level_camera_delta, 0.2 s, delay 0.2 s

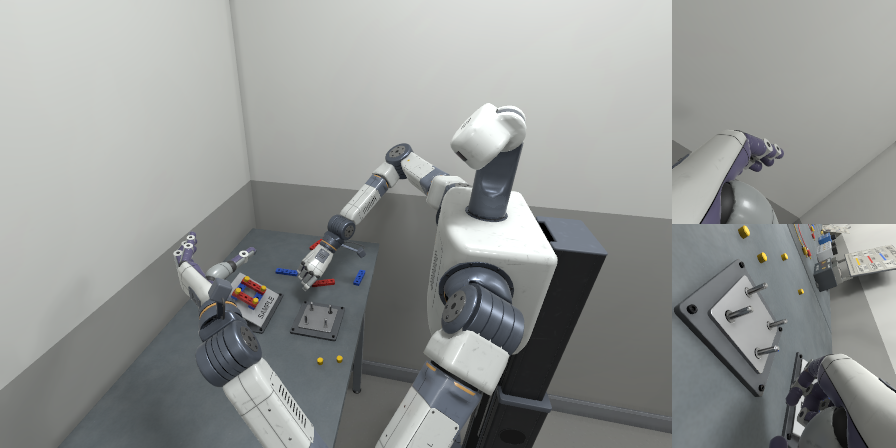R -91 739 930, -47 88 7, -31 -9 -95, 19, tips 17 24 106, 17 70 108, 6 44 74, -9 40 66, -22 39 60. L -217 358 568, 19 -13 97, 98 14 -17, 96, tips 15 12 123, 21 -106 124, 4 -106 125, -13 -107 122, -28 -104 102. Camera 784, 0 48 88, 100 0 0

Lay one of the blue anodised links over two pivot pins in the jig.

R465501548502496495501t499500500i500500500m500500499r500500500l500500500 L500500500
